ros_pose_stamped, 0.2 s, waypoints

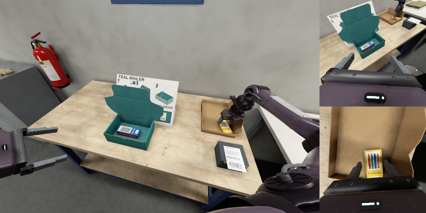R 461 -607 48, 23 -8 -97, -33 -94 0, 67. L 456 208 281, 36 -76 -54, -93 -31 -18, 110. Base. Head -21 41. Camera 133 -31 633, 70 -27 -66, -36 -93 0
right_pose: {position: {x: 0.4615, y: -0.6075, z: 0.0483}, orientation: {x: 0.979, y: -0.166, z: 0.120, w: 0.018}}
right_gripper: {position: 0.0666}
left_pose: {position: {x: 0.4555, y: 0.2081, z: 0.2814}, orientation: {x: 0.688, y: -0.547, z: 0.429, w: 0.208}}
left_gripper: {position: 0.1100}
base: {forward: 0.0000, left: 0.0000, turn_left: 0.000}
head: {pan: -0.365, tilt: 0.718}

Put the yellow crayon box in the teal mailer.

right_pose: {position: {x: 0.4618, y: -0.6079, z: 0.0294}, orientation: {x: 0.979, y: -0.166, z: 0.120, w: 0.019}}
left_pose: {position: {x: 0.4558, y: 0.2079, z: 0.2813}, orientation: {x: 0.688, y: -0.547, z: 0.429, w: 0.209}}
base: {forward: -0.0001, left: -0.0001, turn_left: 0.000}
head: {pan: -0.364, tilt: 0.720}
